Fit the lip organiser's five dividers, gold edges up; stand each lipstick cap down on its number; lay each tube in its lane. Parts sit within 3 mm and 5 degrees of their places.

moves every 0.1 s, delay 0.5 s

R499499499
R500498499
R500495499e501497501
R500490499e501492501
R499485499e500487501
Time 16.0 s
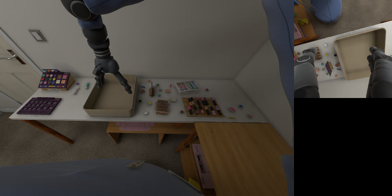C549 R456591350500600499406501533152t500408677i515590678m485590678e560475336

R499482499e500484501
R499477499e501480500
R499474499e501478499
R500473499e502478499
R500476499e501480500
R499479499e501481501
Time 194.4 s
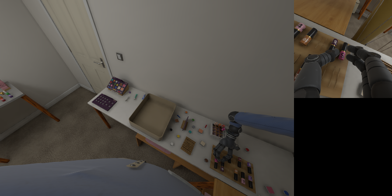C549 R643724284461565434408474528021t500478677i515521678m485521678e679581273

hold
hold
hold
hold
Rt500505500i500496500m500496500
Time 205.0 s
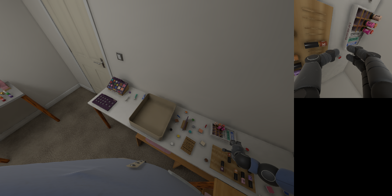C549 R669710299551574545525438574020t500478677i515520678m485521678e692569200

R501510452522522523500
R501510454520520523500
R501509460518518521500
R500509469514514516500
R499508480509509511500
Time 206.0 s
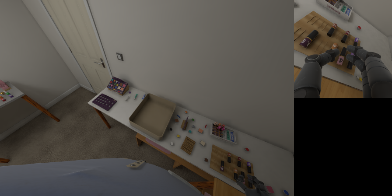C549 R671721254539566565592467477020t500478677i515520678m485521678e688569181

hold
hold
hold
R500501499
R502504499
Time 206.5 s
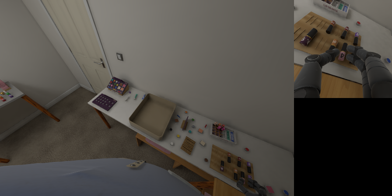C549 R671724251538565566592474472020t500478677i515520678m485521678e687572181

R503510499e499508500
R502514499e498513501
R500514499e498514502
R499511500e498512503
R499507499e498509500
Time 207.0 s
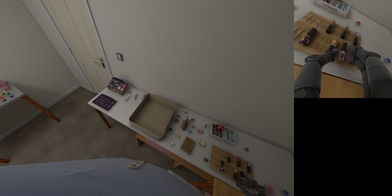C549 R671725251538565566592474472020t500478677i515520678m485521678e687572181

R498504499t500499500e499505500
R498501499500500500500e499503499
hold
Rt500497500
hold
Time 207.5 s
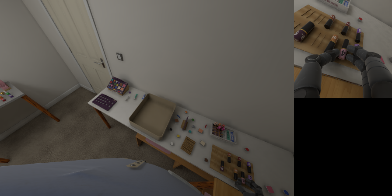C549 R672732251538565566592474472019t500479677i515520678m485521678e687578182

Rt500503500i500496500m500496500
Rt500503501m500495500
R499500500t500503501i500496500m500495500
Rt500499500i500501500m500498499
Rt500506497i500496498m500493497
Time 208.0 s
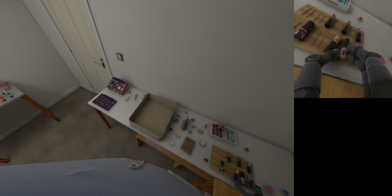C549 R673732251538564566592474472018t500480676i515520678m485520678e687579182

Rt500513494i500491496m500488495
Rt500518492i500487495m500484494
hold
Rt500514494m500482493
Ri500497499m500480493
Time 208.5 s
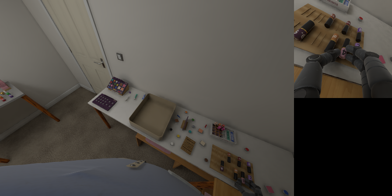C549 R673732251539565566592474472014t500481677i515517678m485519679e687579182

Rt500512495
hold
hold
R500499499
R500497499
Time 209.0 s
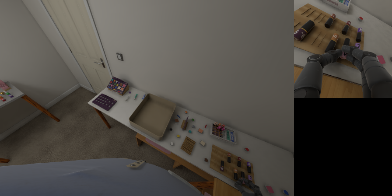C549 R672732251539565566592473472003t500487674i515504673m485520679e687579182

R499491499
R499483501t500510496i500502501m500481493
R498476506498498497500t500504499i500506503m500485495
R497474514495494493500t500501500i500507503m500487495
R494474529488489486500
R493475542482484479500t500504499m500489496
R491476551479480476500t500507497
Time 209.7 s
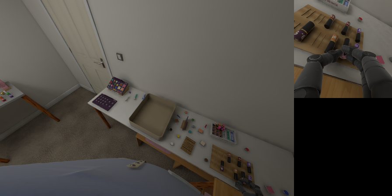C549 R672730250538565566592474472002t500487674i515503672m485520679e686578181

R492478552477479476500t500509497i500499500m500489496
R492479552476479477500t500511495i500497499m500487495
R491480552476478478500t500512495i500496498m500486494
R491481551475478480500t500513494i500495498m500484494
R491482551475478481500t500515494i500495498m500482493e505505526
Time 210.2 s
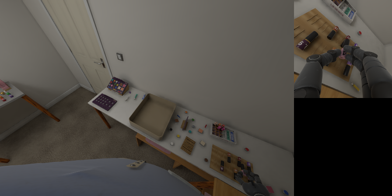C549 R671718264543568560586449496008t500483676i515510675m485518678e687569178

R493485543479481484500t500514494e505504528
R493488536482485487500t500514494i500497499m500480492
R494489531484487489500
R494491528485488491500
R495493525486488492500
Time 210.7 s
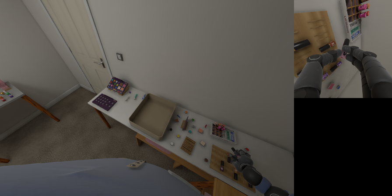C549 R668708291549573548551431552004t500485675i515506674m485518678e689570185

R495494525486489492500
R495494525486489493500
R495494526485489493500
R494495527484488492500e495519553
R494496528484488492500e492518557
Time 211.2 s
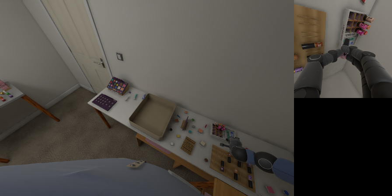C549 R665703308554575539519444580002t500486675i515503673m485519679e691574199

R493496529483488492500
R493497530482487492500
R493498532481486492500
R493499534480486492500e485504563
R492501531481487493500t500513495m500479491e486489565
